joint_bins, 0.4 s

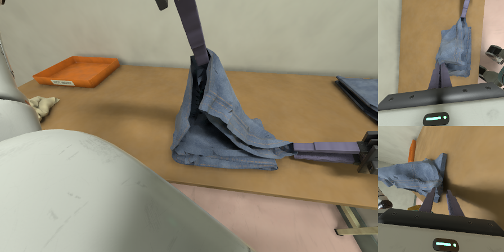R joints 79 50 -84 80 143 -71 -3, 491 -114 848, -15 85 -50, 26 -46 -85, 37. L joints 144 51 -90 118 116 -96 17, 374 182 1091, 46 -8 -88, -72 -61 -32, 3. Torso joints 217. Base. Head 35 48. Camera 135 45 1185, 55 38 -74, 57 -82 0

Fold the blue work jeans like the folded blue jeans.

129 136 133 120 130 111 123 92 128 128 128 128 128 128 128 0 128 128 128 128 128 128
